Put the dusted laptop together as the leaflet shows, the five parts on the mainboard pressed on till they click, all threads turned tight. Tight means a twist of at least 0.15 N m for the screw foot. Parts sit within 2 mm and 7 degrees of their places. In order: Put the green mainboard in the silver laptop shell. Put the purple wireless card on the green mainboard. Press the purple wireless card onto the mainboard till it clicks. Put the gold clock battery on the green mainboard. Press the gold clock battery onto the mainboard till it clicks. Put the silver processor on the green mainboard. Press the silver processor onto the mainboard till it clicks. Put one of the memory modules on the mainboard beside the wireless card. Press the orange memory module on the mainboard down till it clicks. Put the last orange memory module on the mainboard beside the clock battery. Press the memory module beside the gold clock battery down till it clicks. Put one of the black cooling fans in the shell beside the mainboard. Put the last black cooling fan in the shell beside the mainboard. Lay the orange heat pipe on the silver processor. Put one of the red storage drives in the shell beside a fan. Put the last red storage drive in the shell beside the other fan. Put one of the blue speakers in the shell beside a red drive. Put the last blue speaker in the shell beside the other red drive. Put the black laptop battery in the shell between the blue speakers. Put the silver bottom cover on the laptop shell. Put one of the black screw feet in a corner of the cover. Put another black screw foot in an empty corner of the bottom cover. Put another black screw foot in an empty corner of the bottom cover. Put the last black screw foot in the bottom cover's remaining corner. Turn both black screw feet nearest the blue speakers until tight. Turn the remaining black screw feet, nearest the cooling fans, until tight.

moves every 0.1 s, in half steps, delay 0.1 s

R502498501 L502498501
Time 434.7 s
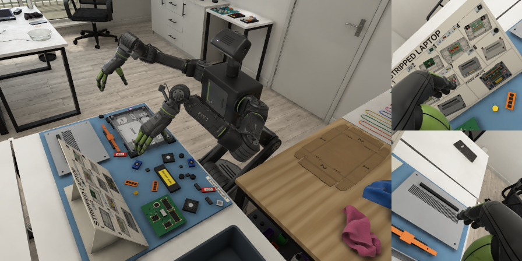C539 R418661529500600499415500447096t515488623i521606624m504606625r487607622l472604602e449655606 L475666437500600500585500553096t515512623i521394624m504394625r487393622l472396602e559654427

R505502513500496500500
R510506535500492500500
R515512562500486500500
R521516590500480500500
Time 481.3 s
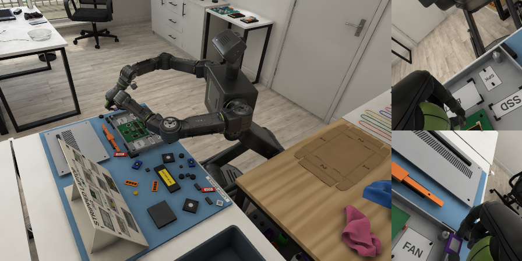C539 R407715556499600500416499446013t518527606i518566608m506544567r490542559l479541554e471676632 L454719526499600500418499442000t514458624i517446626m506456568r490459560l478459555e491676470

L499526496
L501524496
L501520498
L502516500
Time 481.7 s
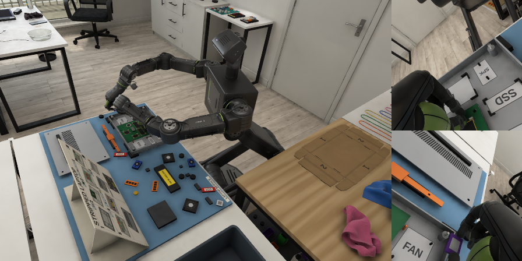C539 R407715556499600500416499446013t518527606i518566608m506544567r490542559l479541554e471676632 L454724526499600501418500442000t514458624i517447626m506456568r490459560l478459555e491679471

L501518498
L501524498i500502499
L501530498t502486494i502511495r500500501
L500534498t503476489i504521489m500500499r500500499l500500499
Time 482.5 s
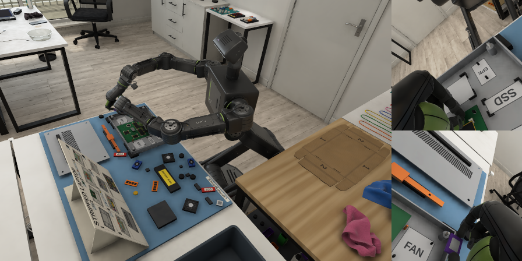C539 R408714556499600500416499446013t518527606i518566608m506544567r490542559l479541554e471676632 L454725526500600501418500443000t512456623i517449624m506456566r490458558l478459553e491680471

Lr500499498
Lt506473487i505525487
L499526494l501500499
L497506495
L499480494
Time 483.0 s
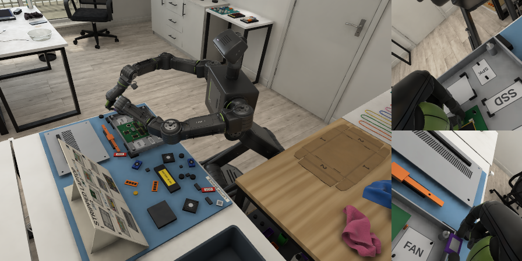C539 R408715556499600500416499446013t518527606i518566608m506544567r490542559l479541554e471676632 L454725526500600501418500443000t511455623i517449624m506455563r490457556l478458551e491680471

L507444484500494500500e502468475
R507496496 L520418471500484502500t508474488
R522494480 L541426437500468502500
R535496463 L559446408500454500500
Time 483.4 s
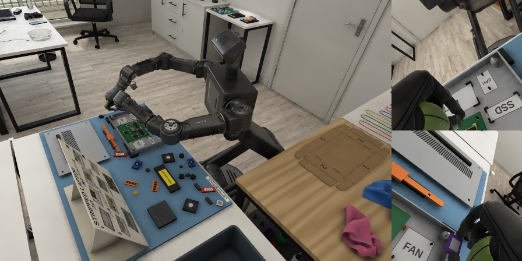C539 R409715554499600499416499446013t518527606i518566608m506544567r490542559l479541554e470676632 L458712519499600500426499433000t510455623i517449625m506455563r490457556l478458551e494674459

R548498443 L567460390501444498500e582496358
R556500433 L568466386502442500500e603496363
R558498433500498500500 L568466386500442500500t507482492i504518492m500499498r500499498l500499498e615492379
R561498434 L568468388500442498500t505491496i502510496m500499497e627488394
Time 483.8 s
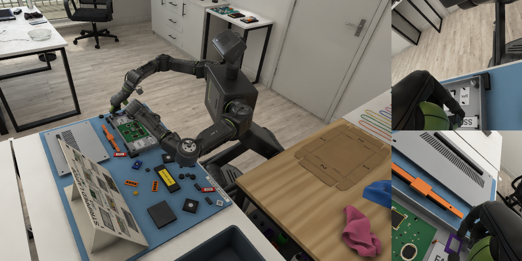C539 R418715543499600500416499446013t518527606i518566608m506544567r490542559l479541554e469676628 L470705498499600500455500411000t510455623i517449625m506455563r490457556l478458551e509674435

R561498434 L568468388500440498500t504499499i501502500r500499498
R558498433e482494451 L568466388500440498500t503499499i501501500m500501501r500500501l500501502
R556500433 L568468388500442498500m500502504r500501503l501502503
R555504438500498500500 L568466388500442500500i501502499m500502506r500502504l501502504
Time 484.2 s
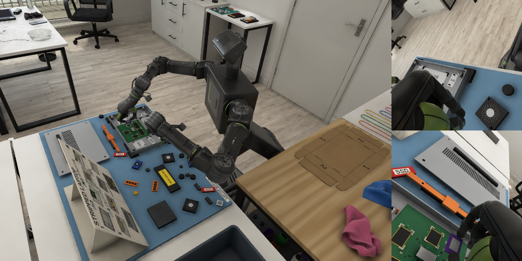C539 R430715528499600499416499445013t518527606i518566608m506544567r490542559l479541554e465676619 L484699473499600500499500400000t512458623i517447626m506455561r490456555l478458550e539671415

R548520450 L568466388500442500500r500502504l501501503
R536536463 L568468388500442498500m500500503
R520542479 L567468390500442498500m500500502l500500502
R509540494 L567466390500442498500
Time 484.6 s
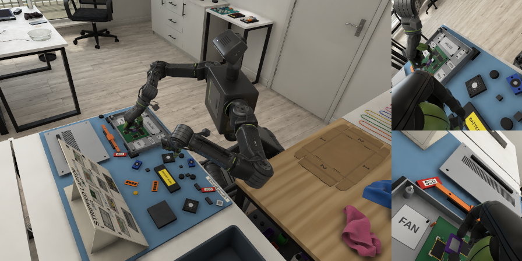C539 R439720517499600500417499445013t518527606i518566608m506544567r490542559l479541554e463679609 L498692448500600500541500409000t513457623i518447626m506456567r490459560l479460554e571668410

R502524501 L567466390500442498500r500500501
L567468390500442500500
R500498502 L564470395498446500500e578500527
L558472406498452499500e553502523
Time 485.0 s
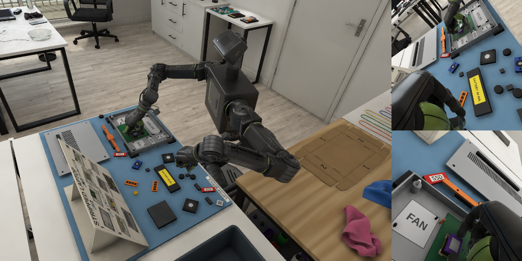C539 R440725517499600500417499445013t518527606i518566608m506544567r490542559l479541554e463682608 L514685421499600501579501439000t513457623i518447626m506456568r490459561l478460555e599665416

L543478430500462498500
L528484454500474498500
L513490478498488499500
hold
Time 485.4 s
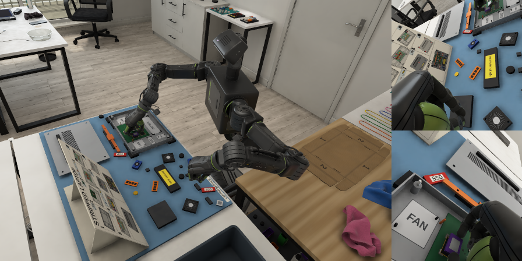C539 R440725517499600500417499445013t518527606i518566608m506544567r490542559l479541554e463682608 L521681409500600501590500457000t513457623i518447626m506456568r490459561l478460555e604665419

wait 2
L500498502
hold
R499498502
hold
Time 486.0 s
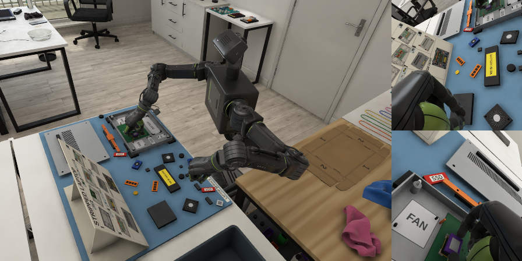C539 R440725517499600500417499445013t518527606i518566608m506544567r490542559l479541554e463682608 L521681409500600500590500457000t513457623i518447626m506456568r490459561l478460555e604665419

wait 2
R501506504500502500500
R499512504500504500500
R500510502 Lt502497499
R500502502500502500500
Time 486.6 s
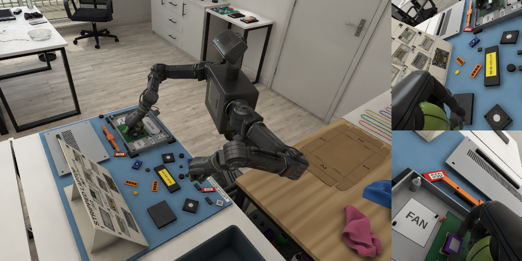C539 R440726517499600500416499446013t518527606i518566608m506544567r490542559l479541554e464683608 L521681409500600500590500457000t513457623i518447626m506456568r490459561l478460555e604665419

R500500502
hold
hold
R500504500
R500510500
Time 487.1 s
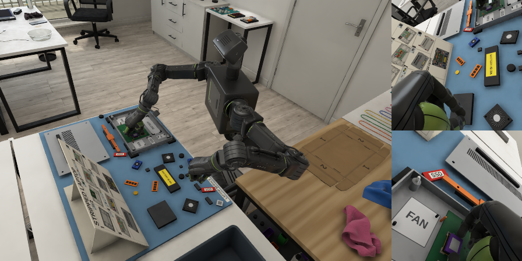C539 R440727517499600500415499447013t518527606i518566608m506544567r490542559l479541554e464683608 L521681409500600500590500457000t513457623i518447626m506456568r490459561l478460555e604665419

hold
hold
Rt499501500i501497499
Ri500499500
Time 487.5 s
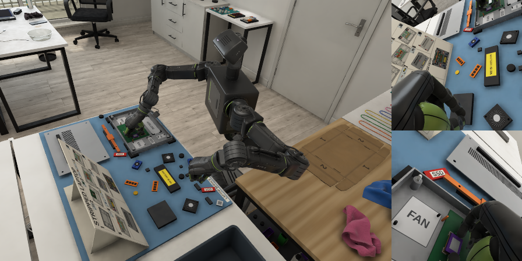C539 R440728517499600500415499447013t517527606i518566607m506544567r490542559l479541554e464684608 L521681409500600500590500457000t513457623i518447626m506456568r490459561l478460555e604665419

Rt500499500i500501500
Rt500497500i499503500
hold
hold
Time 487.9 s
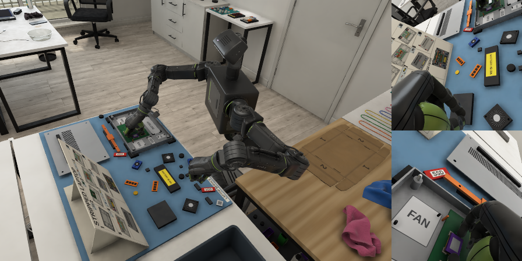C539 R440728517499600500415499447015t517525607i517567607m506544567r490542559l479541554e464684608 L521681409500600500590500457000t513457623i518447626m506456568r490459561l478460555e604665419

Rm500500502r500500502l500500502
R500490502m500499505
R500484502t500501500m500500506
R500486502m500500505r500500502l500500502
hold
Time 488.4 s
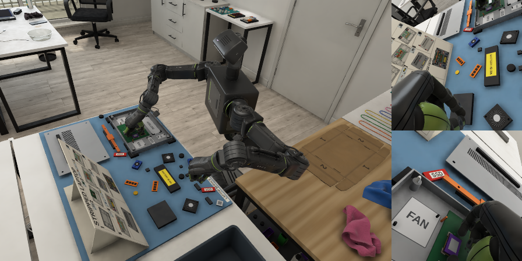C539 R440727517499600500415499447017t517524607i517569607m506543571r490542561l478541556e464683608 L521681409500600500590500457000t513457623i518447626m506456568r490459561l478460555e604665419

Rr500500502
Rm500500501r500500502l500500501
Rt500505500i500495500r500499504l501499503
Rr500499503
hold
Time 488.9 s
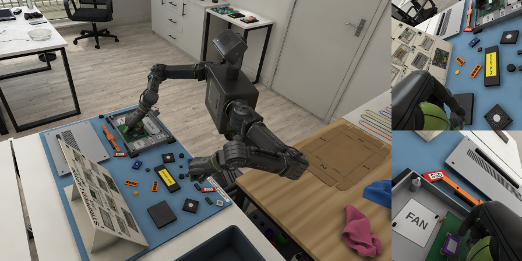C539 R440726517499600500415499447015t517526607i517568608m506544574r490541564l478540558e464683608 L521681409500600500590500457000t513457623i518447626m506456568r490459561l478460555e604665419

Rt500502500i500495500
Ri501495500
Rt500502500
Rt500503500i500495500
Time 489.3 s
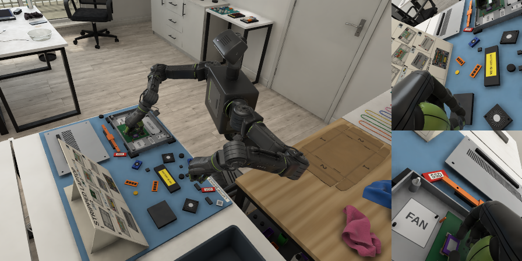C539 R440726517499600500415499447007t517530607i518562608m506544574r490540566l479539560e464683608 L521681409500600500590500457000t513457623i518447626m506456568r490459561l478460555e604665419

Rt500504500i500495500
Ri500495500
Rt500503500i501495500
Rt500503500i501495500
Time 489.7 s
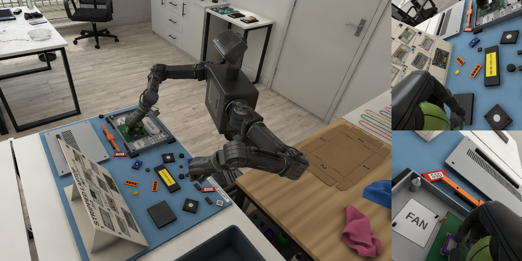C539 R440726517499600500415499447000t517534607i519556608m506544574r490540566l479539560e464683608 L521681409500600500590500457000t513457623i518447626m506456568r490459561l478460555e604665419

Rt500503500
Rt500503499
Rt500503499
Rt500504500
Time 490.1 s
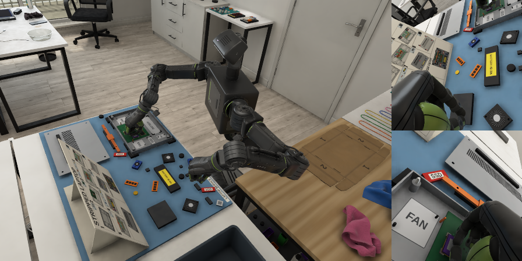C539 R440726517499600500415499447000t517538606i519552608m506544574r490540566l479539560e464683608 L521681409500600500590500457000t513457623i518447626m506456568r490459561l478460555e604665419

R502504500t500504500
R503508497t500505500
R503512497t500502498i500497498m500500499r500500499l500500499
R502516501t501504497i501494497m500500497r500500497l500500498
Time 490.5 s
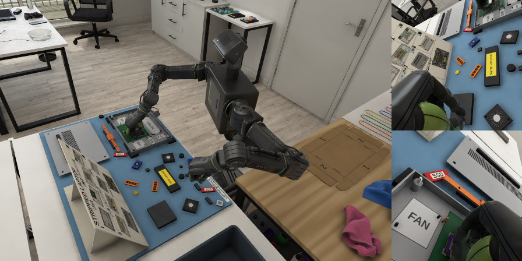C539 R440727516499600500415499447000t517541607i519552608m506544574r490540566l479539560e464683608 L521681409500600500590500457000t513457623i518447626m506456568r490459561l478460555e604665419

R502522501t502509494i502489494l500500497
R503528503t503515491i503486491m500500497r500500497
R505534503m500500497r500500497l501501497e501508498
R505540503m500500497
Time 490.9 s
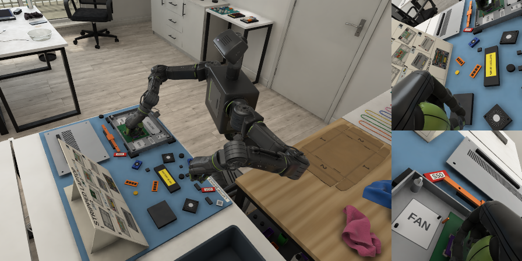C539 R440728516498600498415497447000t517541605i520551606m506544571r490540563l478540557e464684608 L521681409500600500590500457000t513457623i518447626m506456568r490459561l478460555e604665419

Rm500500497r500500497l501501498
Rm500500497r500501497l500500498
Rm500500497l500500498
R505538505m500500497r500501497l500500498
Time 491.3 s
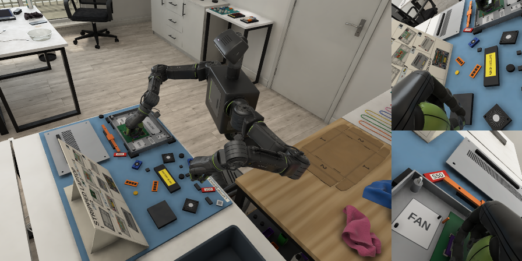C539 R439728516497600498415496447000t517540605i520550606m506544567r490541559l479541554e464684608 L521681409500600500590500457000t513457623i518447626m506456568r490459561l478460555e604665419

Rm500500497l500501498
Rm500501498r500501498l500501498
R505534505t503514493i503487493
R505516503t501508496i501494496m500500502r500500501l501499501
R505492505t501495502i499508501m500498504r500497503l501499504
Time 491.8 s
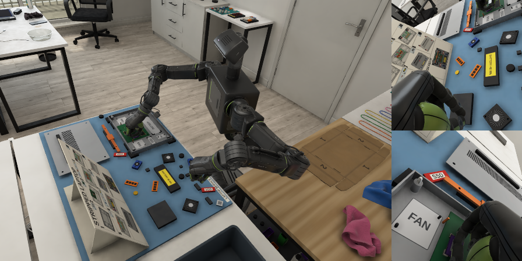C539 R440728516497600498415496447000t517540605i520551606m507545563r490542557l478541551e464684608 L521681409500600500590500457000t513457623i518447626m506456568r490459561l478460555e604665419

R506458517t500487501i498518502m500498508r500499505l501498507
R506424534502498500500t499484502i496518502m500499508r500499505
R510426570500494500500t499487502i497512501m500501506l500499504
R515444601500492500500t500494500r500500502e523466599
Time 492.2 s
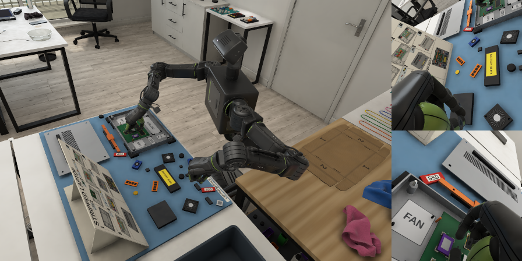C539 R441720519499600500416499446009t517530606i518565608m507542571r490540562l479539557e463680610 L521681409500600500590500457000t513457623i518447626m506456568r490459561l478460555e604665419

R518456619500490498500t500498500r500500502l500500501
R520462623500488498500m500500501r500500502
R521464625500488498500r500500502
R519464625502488500500
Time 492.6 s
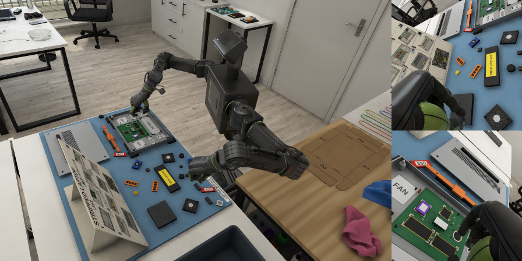C539 R444710543499600499420499440017t517524607i517569608m507544574r490540564l479539559e472674634 L521681409500600500590500457000t513457623i518447626m506456568r490459561l478460555e604665419

R519462625502490500500
R519464625500490498500
R517464623500488498500
R517464623500488498500
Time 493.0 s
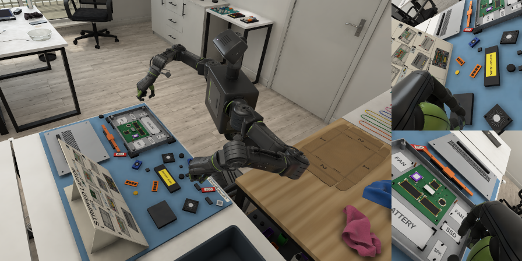C539 R449702570499600500425499434017t517524607i517570608m507543574r490540565l479539559e491670658 L521681409500600500590500457000t513457623i518447626m506456568r490459561l478460555e604665419

R517464623500490498500
R517464623500490500500
R517464623502490500500
R515464624502488500500e587494523
